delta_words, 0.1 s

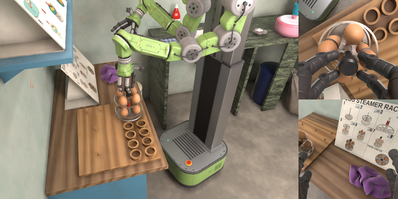R -164 591 1318, -57 55 -61, -73 0 69, 126, tips 18 -74 147, 18 74 147, -18 74 147, -18 -74 147. L -115 697 941, 0 100 0, -26 0 -96, 29, tips 18 22 146, 18 -22 147, -18 -22 147, -18 22 146. Base. Camera 884, -1 63 77, 100 1 0

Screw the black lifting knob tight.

R tipaway 0 L down 1 ccw 26 open 1t500500500i500500500m500499500r500500500
